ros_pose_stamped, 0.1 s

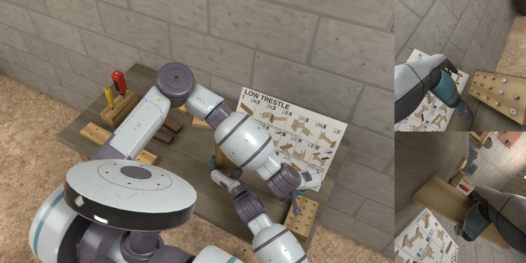R 635 44 127, 95 31 -1, -31 95 -2, 24, tips 20 28 150, 30 80 151, 7 66 151. L 646 -254 107, 22 16 -96, -81 59 -8, 85, tips 22 14 152, 22 -129 153, 8 -55 94. Base. Camera -73 -300 1222, 53 36 -77, 51 -86 -4
right_pose: {position: {x: 0.6349, y: 0.0437, z: 0.1269}, orientation: {x: -0.119, y: 0.700, z: 0.103, w: 0.697}}
right_gripper: {position: 0.0244}
right_thumb: {thumb_x: 0.0204, thumb_y: 0.0284, thumb_z: 0.1498}
right_index: {index_x: 0.0298, index_y: 0.0799, index_z: 0.1506}
right_middle: {middle_x: 0.0069, middle_y: 0.0664, middle_z: 0.1510}
left_pose: {position: {x: 0.6461, y: -0.2538, z: 0.1071}, orientation: {x: -0.454, y: 0.880, z: 0.022, w: 0.136}}
left_gripper: {position: 0.0853}
left_thumb: {thumb_x: 0.0215, thumb_y: 0.0137, thumb_z: 0.1519}
left_index: {index_x: 0.0217, index_y: -0.1294, index_z: 0.1525}
left_middle: {middle_x: 0.0084, middle_y: -0.0546, middle_z: 0.0935}
base: {forward: 0.0000, left: 0.0000, turn_left: 0.000}

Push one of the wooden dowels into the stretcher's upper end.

right_pose: {position: {x: 0.6349, y: 0.0439, z: 0.1264}, orientation: {x: -0.118, y: 0.699, z: 0.102, w: 0.698}}
right_gripper: {position: 0.0095}
right_thumb: {thumb_x: 0.0251, thumb_y: 0.0709, thumb_z: 0.1354}
right_index: {index_x: 0.0292, index_y: 0.0639, index_z: 0.1467}
right_middle: {middle_x: 0.0071, middle_y: 0.0564, middle_z: 0.1467}
left_pose: {position: {x: 0.6475, y: -0.2538, z: 0.0991}, orientation: {x: -0.454, y: 0.880, z: 0.022, w: 0.136}}
left_gripper: {position: 0.0821}
left_thumb: {thumb_x: 0.0215, thumb_y: 0.0136, thumb_z: 0.1519}
left_index: {index_x: 0.0216, index_y: -0.1214, index_z: 0.1545}
left_middle: {middle_x: 0.0084, middle_y: -0.0546, middle_z: 0.0934}
base: {forward: 0.0000, left: 0.0001, turn_left: 0.000}
